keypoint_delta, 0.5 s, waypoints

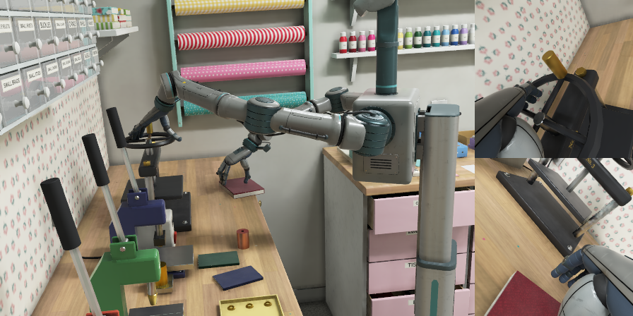R -48 603 1813, -11 99 4, -95 -9 -30, 73, tips 15 3 122, 21 90 122, 4 92 123, -13 91 119, -29 102 98. L -283 387 1618, 7 100 3, 87 -5 -49, 93, tips 14 36 105, 21 -130 99, 4 -132 103, -14 -131 100, -32 -124 76. Camera 1515, -2 27 96, 100 6 0

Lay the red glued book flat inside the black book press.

R501500504517500506494503498t499487499i500514496m500513499r500515499l500501499 L499501497502499502500500499t500500499i500500500m500500500r496505503l500500500
